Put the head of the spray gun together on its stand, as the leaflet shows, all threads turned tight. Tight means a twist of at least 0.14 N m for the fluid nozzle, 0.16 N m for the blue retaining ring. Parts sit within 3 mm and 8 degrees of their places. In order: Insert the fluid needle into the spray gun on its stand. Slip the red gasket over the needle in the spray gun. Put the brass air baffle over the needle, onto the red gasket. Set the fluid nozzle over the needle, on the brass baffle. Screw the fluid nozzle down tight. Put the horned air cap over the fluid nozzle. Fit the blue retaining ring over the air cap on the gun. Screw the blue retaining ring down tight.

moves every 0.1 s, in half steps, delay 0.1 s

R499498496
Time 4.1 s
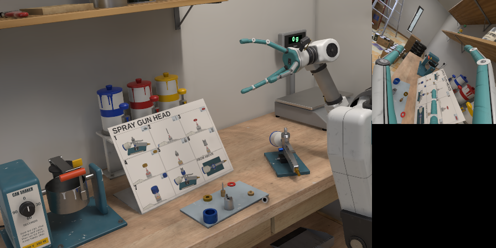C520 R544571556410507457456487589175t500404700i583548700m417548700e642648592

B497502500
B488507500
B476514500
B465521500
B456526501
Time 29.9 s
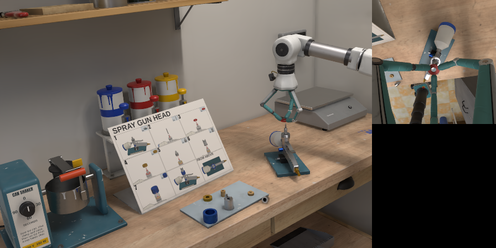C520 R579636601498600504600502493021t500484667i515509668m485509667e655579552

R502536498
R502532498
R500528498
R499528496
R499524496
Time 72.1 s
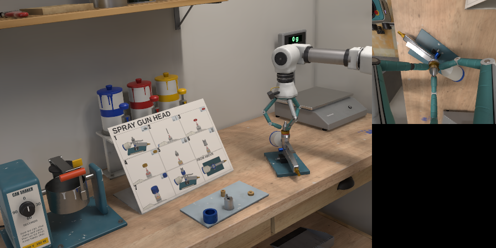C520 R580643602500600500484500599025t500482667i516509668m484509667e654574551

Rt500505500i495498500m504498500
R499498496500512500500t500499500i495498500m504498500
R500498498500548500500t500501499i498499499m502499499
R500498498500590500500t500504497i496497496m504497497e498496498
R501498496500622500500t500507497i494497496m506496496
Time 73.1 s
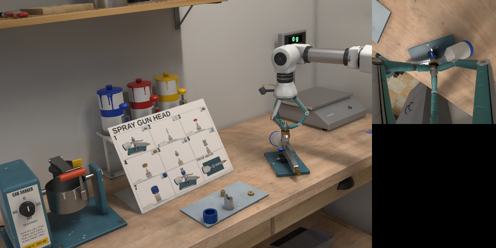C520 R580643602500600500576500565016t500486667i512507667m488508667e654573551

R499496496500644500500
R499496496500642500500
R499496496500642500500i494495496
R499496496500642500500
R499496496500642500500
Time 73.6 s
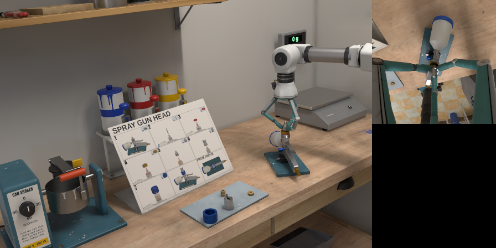C520 R580643602500600500595500469016t500486667i512507667m488508667e654572550

R498496498500642500500
R498496498500642500500e494496499
R498496498500642500500
R500498498500644500500m506492495
R500498498500644500500
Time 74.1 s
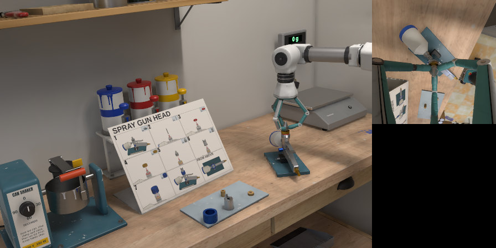C520 R580643601500600500523500403016t500486667i512507667m488508667e654571550

R500498498500644500500
R500496498500642500500e492492500
R500496500500642500500
R500496500500642500500
R500498498500642500500
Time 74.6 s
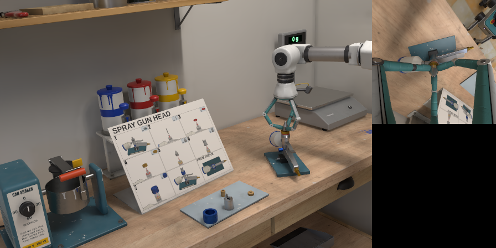C520 R580644601500600500429500429016t500486667i512507667m488508667e654569550

R502498498500642500500
R502498498500642500500
R502496498500636500500e492494500
R502496498500598500500
R502496498500554500500
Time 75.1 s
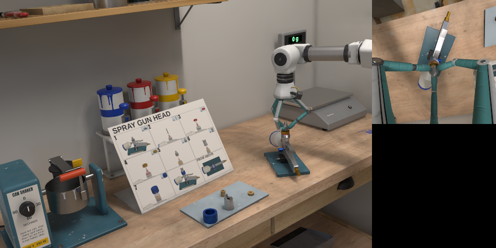C520 R580644602500600500403500523016t500485667i512507667m488507667e653568549

hold
Rt500504498i495498498m503494497
hold
Rt500505498m504494497
Rt500503499i497499499m502497499
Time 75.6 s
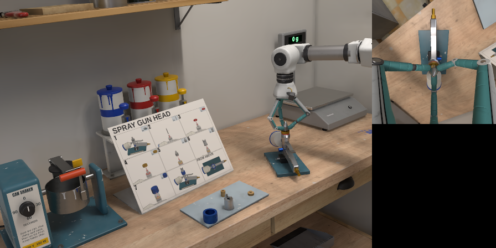C520 R580644602500600500411500545016t500485667i512507667m488507667e653567549

R502498498500498500500t500501500i500499500m501500500
Rt500499500i501500500m499501500
R502498498500496500500t500498500i502500500m498501500
R499498496500472500500t500498499i502501499
R499498496500430500500t500497500m497501500
R499498496500392500500t500496500i504503500m496502500
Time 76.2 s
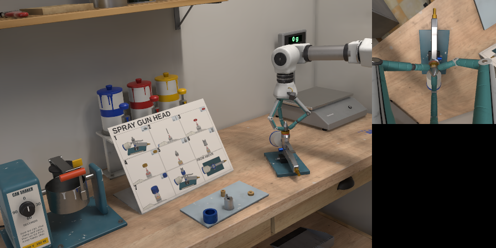C520 R580644602500600500409500541021t500483667i515508667m486508667e653567549

R499496496500370500500m496502500
R501496496500362500500
R499496496500358500500i501500500e497510503
R501498496500358500500
R499496496500358500500
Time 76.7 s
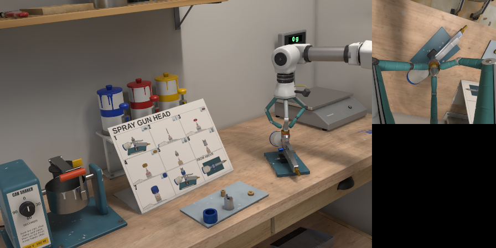C520 R580644602500600500410500457030t500479667i519511667m482510667e653569550

R499496496500360500500
R501496496502358500500e497506503
R502498498502358500500
R499496496502358500500
R499496496500360500500
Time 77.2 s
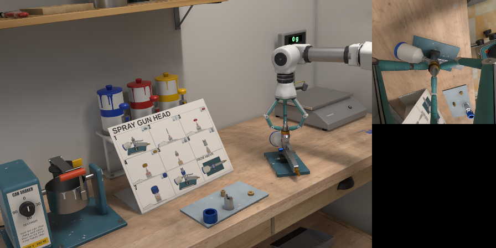C520 R580644602500600500490500401030t500479667i519510667m482511667e654570550

R499496496500360500500
R502498498500358500500
R502498498500358500500e495510503
R501498496500358500500
R499496496502358500500
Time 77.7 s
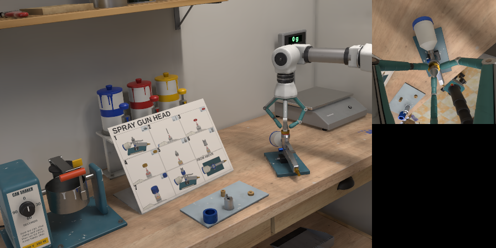C520 R580644602500600500579500439030t500479667i519510667m482511667e654572550

R499496496502358500500
R499496496502358500500e497508503
R499498496500360500500
R499498496500360500500
R501498496500360500500
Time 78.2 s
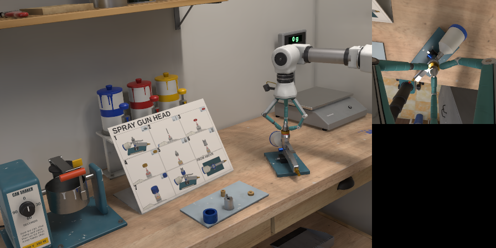C520 R580643602500600500594500535030t500479667i519510667m482511667e654573551

R502496498500358500500e496504501
R501496496500358498500
R499496496500358500500
R499496496500358500500
R500498498500358500500
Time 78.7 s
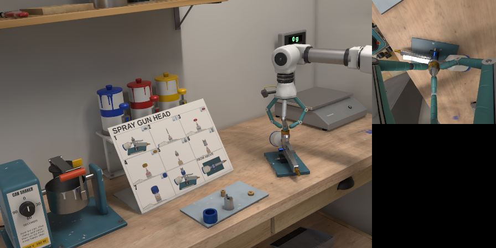C520 R580644602500600500520500598030t500479667i519510667m482511667e654574551

R501498496500382500500
R499498496500426500500
hold
hold
hold
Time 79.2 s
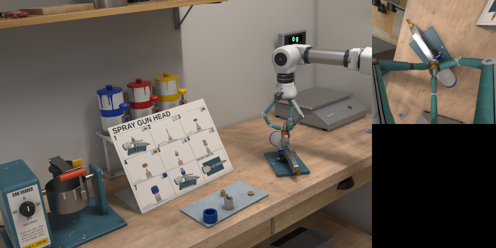C520 R580644602500600500450500586030t500479667i519510667m482511667e654575551

R499496496502500500500
hold
hold
R502496498500502500500t500502500i498499500m502499500
Rt500505500i496498500m504498500
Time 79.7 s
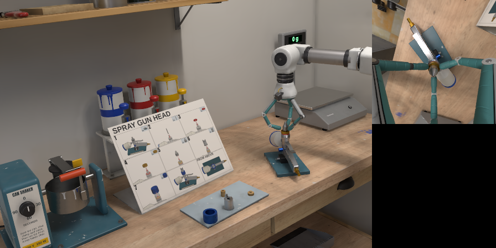C520 R580644602500600500449500586030t500479667i519510667m482511667e654575551

R501498496500504500500i496498500m504498500
R499498496t500505500i496498500m504498500
R499498496500504500500t500499500i496498500m504497500
R500496498500510500500t500499500i496498500m504497500
R500496498500548500500t500502499i499500499m501500499
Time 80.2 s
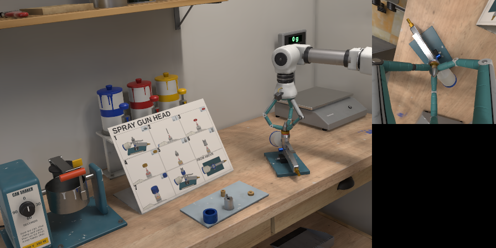C520 R580644602500600500451500587019t500484668i514508667m487508668e654575551

R501498496500590500500t500505498i497498497m503499497e496492499
R501498496500622500500t500506498i495497497m505497497
R501496496500636500500t500505498
R501496496500640500500i495498498
R499496496500640500500t500505497i494497497m505495497
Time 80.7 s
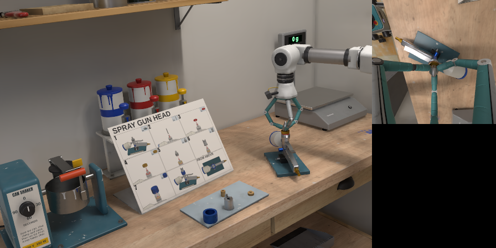C520 R580644602500600500509500600016t500485667i512507667m489508667e654574551

R499496496502640500500t500506497
R499496496502642500500i493497497
R499496496502642500500m506495497e498494498
R502496498500642502500m506495496
R502498498500642502500
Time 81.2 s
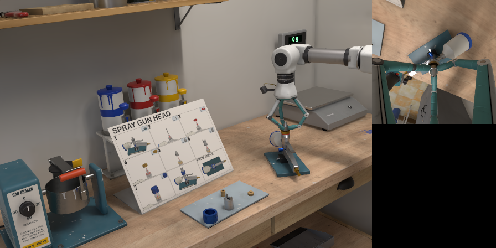C520 R580644602500600500589500545016t500485667i512507667m488508667e654573551

R501498496500642502500
R499498496500642500500
R499498496500640500500
R499498496500640500500e494494499
R499498496500640500500
